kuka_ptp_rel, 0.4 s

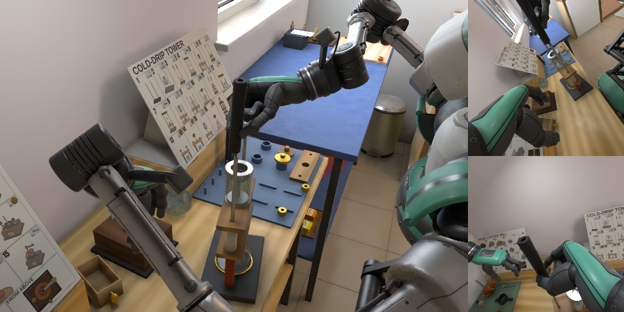R joints 122 32 -91 128 54 -67 144, 419 108 1201, 25 75 -61, 96 -27 7, 7, tips 19 30 124, 17 60 126, 6 45 63, -10 43 56, -22 42 50. L joints 72 60 -39 87 106 -97 -50, 490 298 1100, 0 0 -100, -21 98 0, 66, tips 15 -6 124, 24 -86 125, 6 -87 126, -10 -40 66, -21 -39 60. Torso joints 269. Base. Camera 186 704 1565, 31 -78 -55, -92 -40 4

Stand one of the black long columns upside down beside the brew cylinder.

R: PTP_REL {A1 -5.63, A2 -0.82, A3 -6.28, A4 3.08, A5 -11.95, A6 -0.16, A7 6.26}
R: GRIP(0.0)
L: PTP_REL {A1 -0.21, A2 0.12, A3 0.01, A4 0.12, A5 0.04, A6 0.13, A7 -0.07}
SET_torso({t1 0.9})
